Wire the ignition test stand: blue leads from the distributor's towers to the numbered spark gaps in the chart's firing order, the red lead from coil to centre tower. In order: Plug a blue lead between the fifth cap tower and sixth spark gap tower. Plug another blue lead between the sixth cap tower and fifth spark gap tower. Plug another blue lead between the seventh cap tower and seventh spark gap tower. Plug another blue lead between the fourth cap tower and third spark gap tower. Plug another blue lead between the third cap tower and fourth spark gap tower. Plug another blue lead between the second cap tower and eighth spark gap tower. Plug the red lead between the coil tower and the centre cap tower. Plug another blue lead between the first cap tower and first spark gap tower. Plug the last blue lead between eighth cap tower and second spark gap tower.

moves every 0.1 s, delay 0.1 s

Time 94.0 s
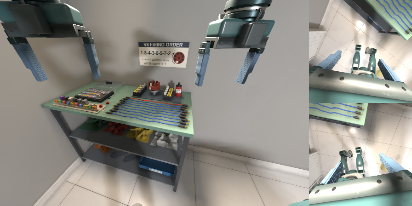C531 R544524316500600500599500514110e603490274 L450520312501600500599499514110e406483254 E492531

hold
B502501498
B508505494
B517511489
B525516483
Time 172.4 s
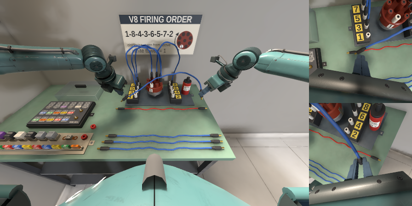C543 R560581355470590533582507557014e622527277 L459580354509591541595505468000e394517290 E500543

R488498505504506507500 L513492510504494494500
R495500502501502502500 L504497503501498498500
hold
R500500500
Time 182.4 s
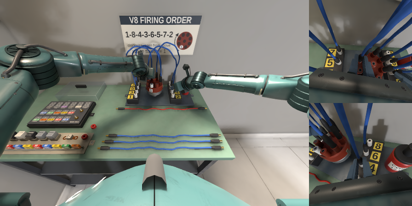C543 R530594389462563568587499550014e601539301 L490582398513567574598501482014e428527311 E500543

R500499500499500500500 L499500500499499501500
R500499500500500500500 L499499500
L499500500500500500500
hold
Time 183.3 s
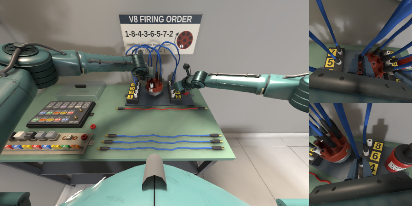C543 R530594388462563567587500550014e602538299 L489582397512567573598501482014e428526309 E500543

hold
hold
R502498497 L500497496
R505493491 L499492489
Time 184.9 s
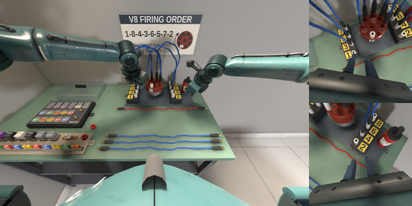C543 R544587361482589542566480572027e610522290 L479578365502589545581525447027e416513302 E500543

R513503476492492486500 L487509473490510512500e500494497
R514503476492492486500e495488500 L487509473490510513500
R514504476492492486500e495488500 L487508473490510513500
R513504476492492485500e496492501 L486509473489510512500
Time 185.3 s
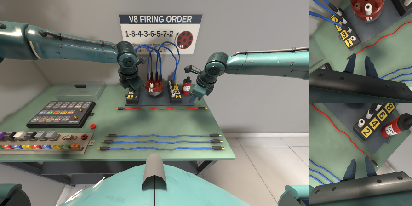C543 R550588351497596529552477582027e610518289 L473581353491594532567529432027e415510300 E500543

R513505476492492485500e495494502 L486510473489511512500
R514506476492492486500 L486510474490511513500
R514506477492492486500 L486511474490510513500
R514506477492492486500 L486511474489510512500
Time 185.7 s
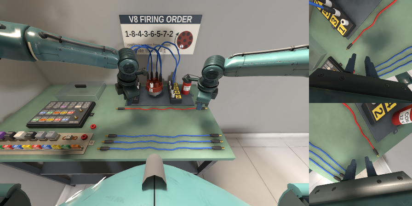C543 R555590341513597520538477590027e608516290 L468585343479596520551528419027e416509300 E500543

R513507477492492485500 L485512475489510512500
R514508477492492485500 L485513475490510512500
R514509477492492486500 L486513475490510513500
R514509478492492486500 L486513476490511513500
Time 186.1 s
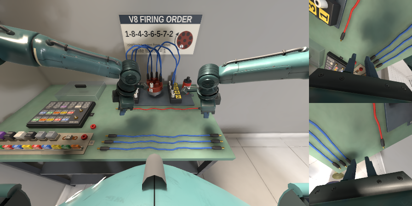C543 R561593331532594511522482596027e605514291 L462589332464593510533523408027e417510301 E500543

R515510479492492486500 L485514477489511512500e510503505
R515511480492491486500e492509509 L484516477489510512500
R514511482493492487500e494512509 L485516480490509512500
R512512485494494488500e493510509 L487514484492508510500
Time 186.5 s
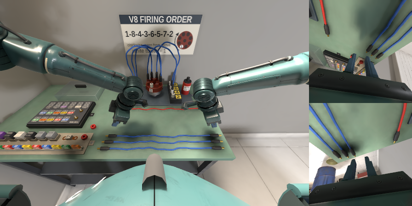C543 R568598321552585505504492600027e602516295 L454596320446584502512510401027e421512304 E500543

R509511489495495491500 L490512488494507507500
R507509493496496494500 L492511492495505505500
R506508496498498496500 L495509496497503504500
R504507498 L496507498
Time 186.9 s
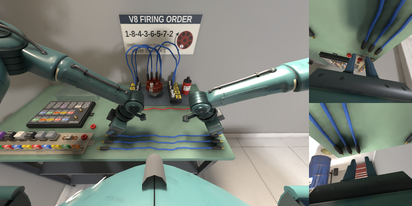C543 R573602316563577503495499600027e600519298 L450602314437578500500501400027e424515306 E500543

R502504500 L497504499
L499502500
L500501500
hold
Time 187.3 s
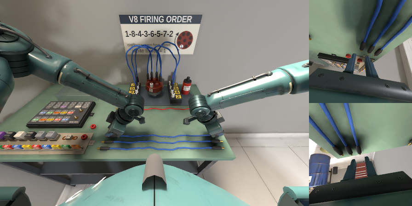C543 R574604315564576503495500600027e599520298 L448604314435576500500500400027e425517306 E500543

hold
R498507502499502500500 L501506502500499499500
R496513504499504501500 L502513503
R497516503500503501500 L502517503
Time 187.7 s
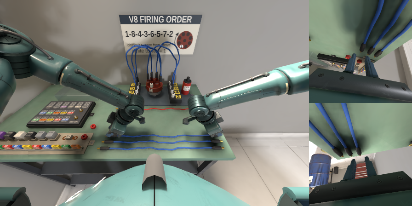C543 R573606316564577501497501600027e599521299 L449606314436577500500500400027e424517307 E500543

R499516501 L501516501
R500514500 L500513500
R500511499 L500511500
R500507500500500500500 L500507500
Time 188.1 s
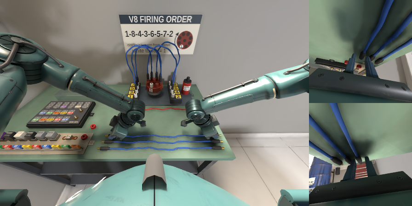C543 R573612316564577500499500600027e597525301 L449612315436577500500500400027e426522308 E500543

L500503500
R500501500 L500501500
hold
R500501500500500500473 L500500500500500500473
hold
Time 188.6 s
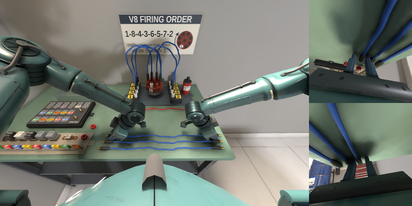C543 R573614316564577500499500600027e597527301 L449614315436577500500500400027e427524309 E500543

hold
hold
hold
hold
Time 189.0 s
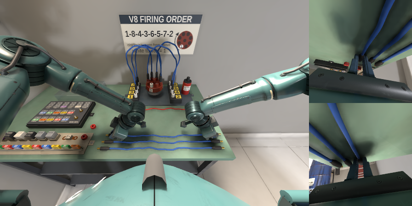C543 R573614317564577501499500600014e596527302 L449614314436577500500500400014e427524309 E500543

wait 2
R500494501499501501500 L500494502500499499500
R500488503500502503500 L500488505501497497500
R500485506502504507500 L501485506503495494500
R499486507502506510500 L501486507505492492500e484487492
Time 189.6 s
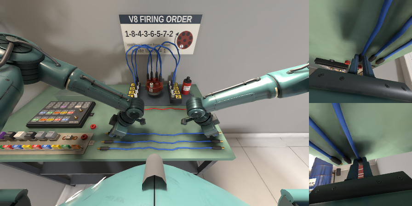C543 R573610317561579500501500600014e598525300 L449610316439579499503501400014e425522308 E500543

R499485509503507513500e525501482 L501485509506490489500e479486489
R499484511503508514500e528503479 L502483511506489487500
R499484512503508515500 L503483512507489487500
R497484514503508515500 L503484513507489487500
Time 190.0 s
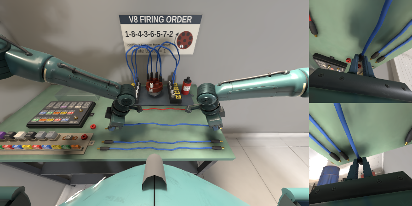C543 R572605321547588497511497599014e608524293 L450605319451587498517507402014e415517303 E500543

R497484514503509515500 L503485514507489487500
R496485515504509515500 L504485516507488487500
R496486516504508515500 L504485516507488487500
R496486517503508515500 L504485517507489487500
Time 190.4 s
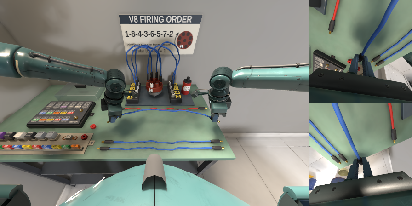C543 R571597328523597498526496596014e615524285 L451597326471596502538513408014e406514298 E500543

R495486518503508515500 L505486518507489487500
R495487518503509515500 L506487519507488487500
R494488518503509515500 L506487519507488487500
R494488519503508515500 L506487519507489487500e489500491
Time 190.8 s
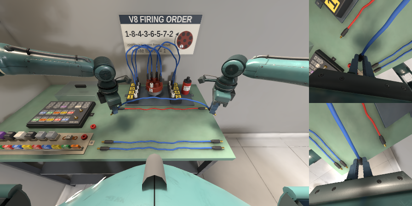C543 R569591336500600500539500592014e619525281 L454591334489599509556513418014e399515293 E500543

R494488520504508515500 L507488520507489486500e490500492
R494488520504509515500 L507488520507489486500
R493489521503509515500 L507489521507488487500
R492489521503508515500 L507489522507488487500
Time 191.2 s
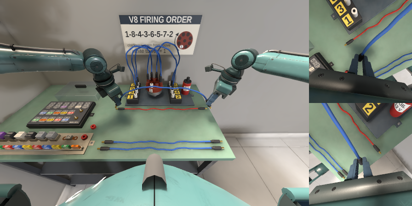C543 R567587343481598506549504587014e621527279 L456586342505598517569509428014e394516289 E500543

R492489522504508515500 L508490522507489487500
R492490522504509515500e500504501 L509490521507489487500
R491491523503509515500e499503502 L511489519507488487500
R488493523503508515500 L512489516507488487500
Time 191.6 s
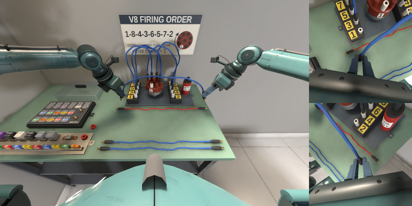C543 R563581354459590516559513580014e622529279 L460581352521593531583500444014e392518288 E500543

R485495523503508515500 L515489510507489486500
R482495524503508514500 L518487504507490487500
R478496531503506510500 L522484503505492491500e505493502
R476497540502503506500 L525482506502496496500e514488509
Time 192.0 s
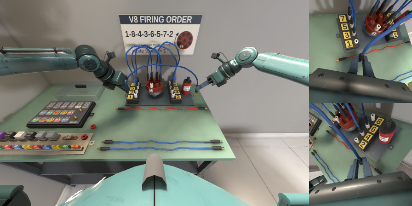C543 R556579365443578525564523574014e620532282 L467576356532584544590489458014e390519287 E500543

R477499546 L524485514e520490514
R478499548501501500500 L522487522501500499500e522494516
R479498550505501500500 L521489529505500499500e523496516
R479498551510500500500 L520491535510500500500
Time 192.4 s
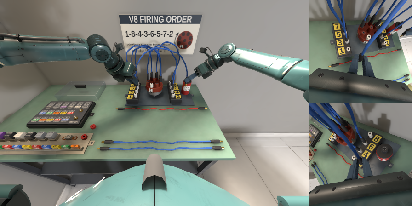C543 R546578384441576527564524573014e606534296 L477569364533582547590487459014e398515292 E500543

R478502550513500499500 L520496541513500500500
R475504547515500499500 L520500544515500499500
R475508537515500500500 L517507538515500499500
R478512525514501500500 L513512528513500500500
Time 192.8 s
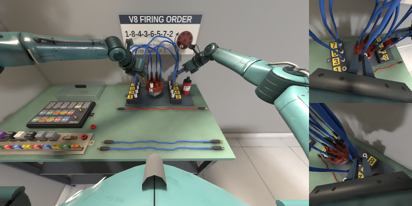C543 R536579405441570541564510576014e586539308 L486568381533572562591495458014e409516300 E500543

R486514515510501500500e487509504 L509514518509500500500e512509508
R491514508505500500500 L505514511505500500500e508508506
R495510504 L502511506e505506504
R497507502 L501508503
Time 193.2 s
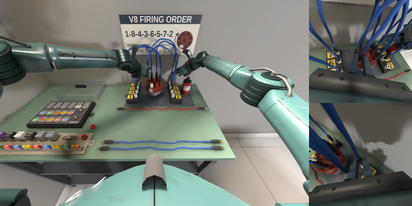C543 R530585411441564549565501576014e578543310 L489574389533564569591500457014e414521304 E500543

R499505501 L501505501
R500504500 L500504500
R501503500
R500502500 L500502500
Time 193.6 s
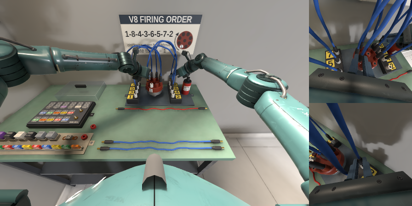C543 R530587411441564549565501576014e576545311 L489576389533564569591500457014e415522305 E500543

R500501500
hold
hold
R501503500 L501502500
R501505500 L502504500501500499500
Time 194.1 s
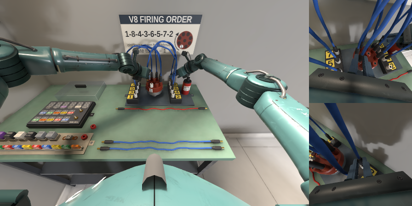C543 R530588411441564549565501576014e576545311 L489577389533564569591500457014e415523305 E500543

R500505500 L502505500
R500504500 L500504500
R500506499 L500505500
R500508500 L500507500
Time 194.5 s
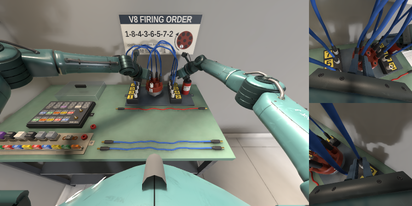C543 R530590411441564549565500576014e576546310 L490578389533563570590500457014e415524305 E500543

R500510500 L500510500
R500513500 L500514500498500501500
R501519500498500498500 L500520499496500502500
R501522499497500496500 L499522498495500502500
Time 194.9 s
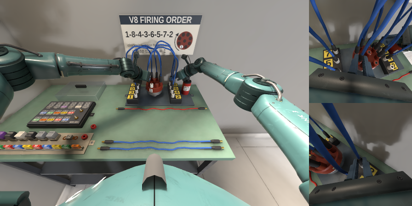C543 R530592411441564550565500576014e576549311 L490581390533563570591500458014e416526306 E500543

R502526499495500494500 L498526497493500503500
R504526498493499493500 L498527496491500504500e507499502
R504525497 L498525495490500504500
R505525497 L497525495
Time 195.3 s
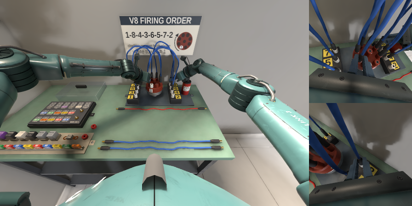C542 R530594412443566549565500576014e571549313 L490583391533564569590500457014e417526308 E500543

R504525497496500497500 L497525495495499503500
R504523497498500499500 L497524495498500501500
R503516498499500500500 L498517497498500500500
R501508499498500500500 L499510499497500501500
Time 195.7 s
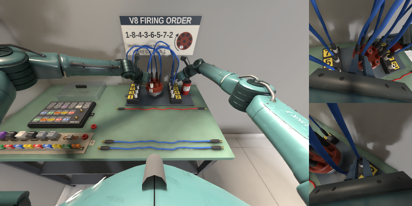C542 R530594412442564550565500576014e573550312 L490582390533563570590500457014e416526307 E500543

R500503500498500500500 L500504500498500501500
R500499500499499500500 L500501500499500500500
R500499500 L500500500
R499499500500500500500
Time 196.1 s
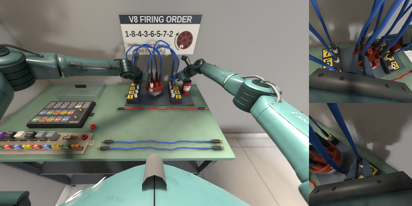C543 R530594411441564549565500576014e576549310 L490582389533563570590500457014e415526306 E500543

hold
hold
R500499500500500500510 L500501500500500500510
R500499500500500500505 L500501500500500500505
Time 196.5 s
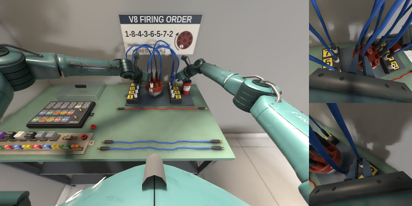C543 R530594411441564549565500576014e575549310 L490582389533564570590500457014e415526306 E500543

R500500500
hold
R501501499 L500499499
R505496496 L497495494
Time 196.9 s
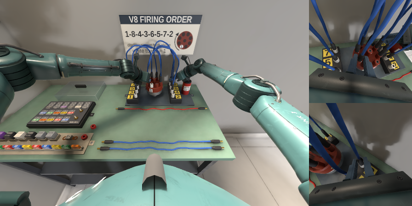C543 R530594411441564549565500576019e575549310 L490582389533564570590500457019e415526306 E500543

R510492492 L494490488500500501500
R515489487499499498500 L491489484499501503500e490485492
R518488483498498494500e527482493 L490490483496503506500
R519488481496496490500e521476494 L490493484494506510500
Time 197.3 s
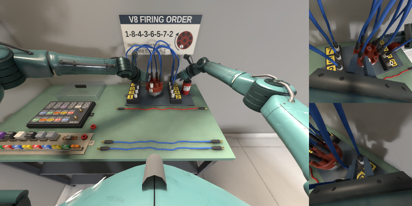C543 R534591408442565549564500577019e584547308 L487579385532565569590501457019e412522303 E500543

R519490480495495487508 L489495485492508513508
R520492480494495485500 L488498485491509513500
R520491480494494485500 L488499486491509514500
R519492479494494485500 L487503487491508514500
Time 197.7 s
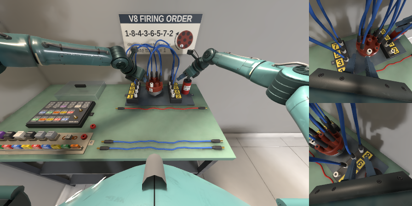C543 R542585399452577541559494581027e591536305 L483576378528577558584510447027e411515300 E500543

R519493479495494485500 L487504488492508514500e504492500
R519494479495495485500 L487505488492509514500e505492500
R518494478494495485500 L486506488491509514500
R518496477494495485500 L486508489491509514500
